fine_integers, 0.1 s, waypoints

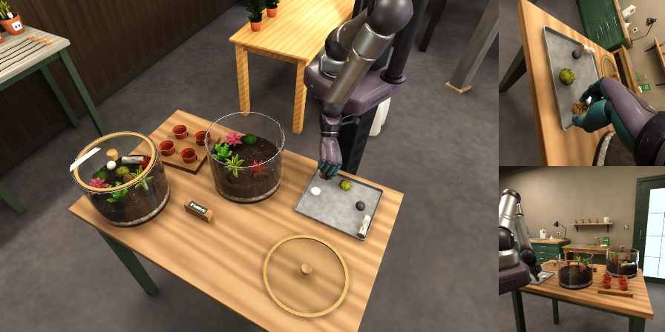R 303 218 37, 25 -10 -96, 38 93 0, 18, tips 15 24 124, 16 69 125, 7 44 69, -10 40 61, -21 40 55. Base. Camera 924 678 930, -36 -55 -75, -81 59 -4
30258,21825,3671,5551,28156,-773,1757,1536,2365,12408,1552,6852,12512,651,4391,6935,-963,4016,6105,-2128,3966,5539,0,0,0

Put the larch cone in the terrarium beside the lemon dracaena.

30192,21801,6137,5576,28119,-791,257,1569,3018,12287,1554,6154,12412,652,4391,6589,-967,4022,5943,-2103,3960,5462,8,10,0
